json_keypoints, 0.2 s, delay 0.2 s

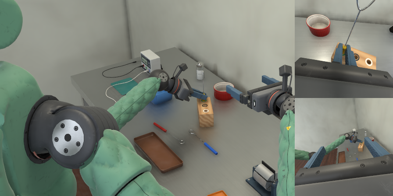R 537 -511 420, 66 74 -7, 74 -67 -4, 110. L 1005 -227 83, 47 -72 -50, -84 -55 0, 9. Camera -671 -771 1090, 79 37 -49, 39 -92 -8
{"right": {"points": [457.3, -599.9, 428.1, 488.8, -467.2, 422.5, 585.4, -554.0, 417.0]}, "left": {"points": [948.5, -139.8, 143.6, 992.6, -234.8, 83.2, 1017.1, -218.7, 83.1]}}

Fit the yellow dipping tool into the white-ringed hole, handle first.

{"right": {"points": [457.2, -599.9, 428.1, 488.6, -467.3, 422.4, 585.2, -554.1, 417.1]}, "left": {"points": [948.5, -140.5, 162.6, 996.4, -233.0, 102.2, 1013.5, -221.8, 102.1]}}
